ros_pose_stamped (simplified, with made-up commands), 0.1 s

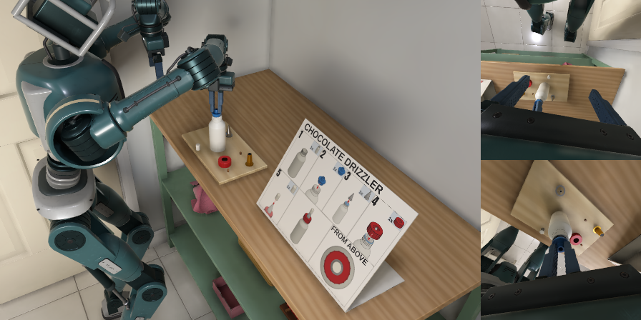R 445 34 174, -6 -12 -99, 87 -50 0, 14. L 275 88 309, 0 0 -100, 0 100 0, 110. Base. Camera 103 -1169 965, 26 73 -63, 94 -33 0
right_pose: {position: {x: 0.4451, y: 0.0344, z: 0.1736}, orientation: {x: 0.863, y: 0.500, z: -0.056, w: 0.035}}
right_gripper: {position: 0.0135}
left_pose: {position: {x: 0.2751, y: 0.0881, z: 0.3094}, orientation: {x: 0.000, y: 1.000, z: 0.000, w: 0.001}}
left_gripper: {position: 0.1100}
base: {forward: 0.0000, left: 0.0000, turn_left: 0.000}

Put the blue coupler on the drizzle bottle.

right_pose: {position: {x: 0.4450, y: 0.0344, z: 0.1636}, orientation: {x: 0.864, y: 0.500, z: -0.055, w: 0.034}}
right_gripper: {position: 0.0097}
left_pose: {position: {x: 0.2749, y: 0.0880, z: 0.3095}, orientation: {x: 0.000, y: 1.000, z: 0.000, w: 0.001}}
